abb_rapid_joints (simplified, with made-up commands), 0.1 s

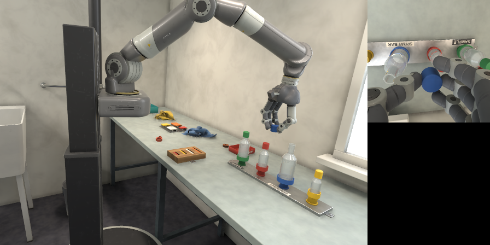R joints 39 47 24 74 -34 78 -139, 660 -236 261, -3 13 -99, -20 97 13, 26, tips 0 -21 175, 30 15 176, 0 28 178, -30 17 176. Torso joints 860. Base. Camera 22 -997 482, 29 92 -25, 96 -28 7
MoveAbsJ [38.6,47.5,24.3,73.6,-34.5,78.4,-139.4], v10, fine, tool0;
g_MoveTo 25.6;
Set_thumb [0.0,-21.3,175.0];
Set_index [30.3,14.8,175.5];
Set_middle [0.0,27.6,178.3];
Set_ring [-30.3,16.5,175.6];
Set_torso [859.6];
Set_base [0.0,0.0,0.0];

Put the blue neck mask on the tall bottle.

MoveAbsJ [37.8,53.9,22.6,61.2,-37.3,85.2,-145.3], v500, fine, tool0;
g_MoveTo 11.0;
Set_thumb [0.0,-11.5,171.7];
Set_index [30.3,15.0,175.5];
Set_middle [0.0,11.8,173.4];
Set_ring [-30.3,16.2,175.4];
